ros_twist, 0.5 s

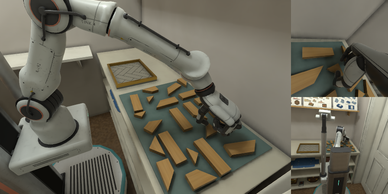R 680 -307 879, 0 1 -100, 65 -76 -1, 26, tips 23 33 155, 23 100 156, 9 62 106, -14 57 94, -30 55 85. Base. Camera 274 -530 1326, 31 73 -61, 92 -40 0

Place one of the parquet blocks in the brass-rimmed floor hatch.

twist: {linear: {x: 0.002, y: 0.002, z: -0.028}, angular: {x: 0.00, y: -0.01, z: 0.00}}
gripper: {position: 0.026}
thumb: {thumb_x: 0.000, thumb_y: 0.000, thumb_z: 0.000}
index: {index_x: 0.000, index_y: 0.000, index_z: 0.000}
middle: {middle_x: 0.000, middle_y: 0.000, middle_z: 0.000}
ring: {ring_x: 0.000, ring_y: 0.000, ring_z: 0.000}
little: {little_x: 0.000, little_y: 0.000, little_z: 0.000}
cmd_vel: {linear: {x: 0.000, y: 0.000}, angular: {z: 0.000}}
